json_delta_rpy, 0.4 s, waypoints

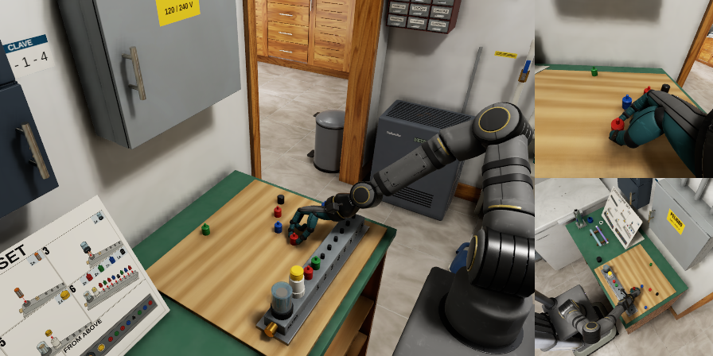R 503 -51 852, 22 62 -75, 93 -36 -3, 10, tips 13 23 105, 13 54 106, 5 37 62. Base. Camera 113 639 1579, 47 -68 -57, -83 -55 -2

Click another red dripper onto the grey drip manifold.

{"arm": {"position": {"x": -2.0, "y": 1.2, "z": 9.6}, "rotation": {"roll": 0.0, "pitch": 0.0, "yaw": 0.5}, "grip": 0.00, "thumb": {"thumb_x": 1.0, "thumb_y": 13.0, "thumb_z": -4.0}, "index": {"index_x": 2.0, "index_y": -12.0, "index_z": -4.0}, "middle": {"middle_x": 0.1, "middle_y": 0.1, "middle_z": -5.2}}, "base": {"forward": 0.1, "left": -0.1, "turn_left": 0.0}}
